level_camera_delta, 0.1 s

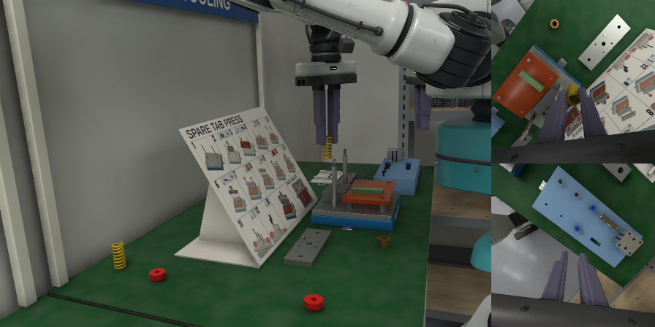R 506 194 1251, 0 100 1, -8 -1 100, 18. L 170 163 941, -1 100 -1, -90 -1 -44, 20. Base. Camera 370, -1 22 98, 100 6 0

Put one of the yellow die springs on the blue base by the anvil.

R500500500500500500500 L520498534501500499480 B500500500
